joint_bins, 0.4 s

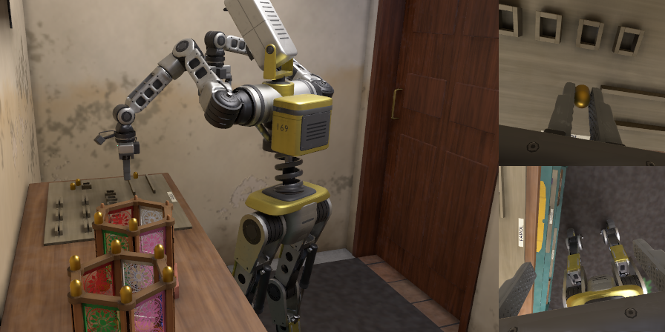R joints 113 13 -80 99 114 -101 89, 341 9 331, 0 0 -100, 0 -100 0, 110. L joints 120 -16 137 112 70 48 -13, 382 357 98, 0 -1 -100, 89 -46 1, 17. Torso joints 469. Base. Camera -1016 1147 633, 68 -67 -30, -69 -72 3

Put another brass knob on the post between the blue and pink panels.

128 128 128 128 128 128 128 255 158 152 109 180 128 114 63 0 127 128 128 128
